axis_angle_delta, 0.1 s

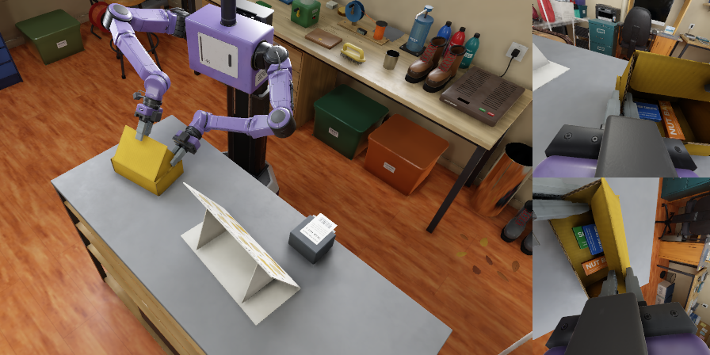R 580 -31 988, 59 0 -81, 81 0 59, 19. L 569 94 920, 96 -1 -29, -1 -100 -1, 10. Base. Camera 1330 909 2065, -59 -31 -75, -52 85 6

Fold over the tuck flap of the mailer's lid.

right position: 0.1 0.0 -0.1; rotation: 0.20 0.93 -0.31 0.3; gripper: 1.7
left position: -0.2 -0.1 0.0; rotation: 0.06 1.00 -0.07 0.2; gripper: 2.1
base: 0.0 0.0 0.0
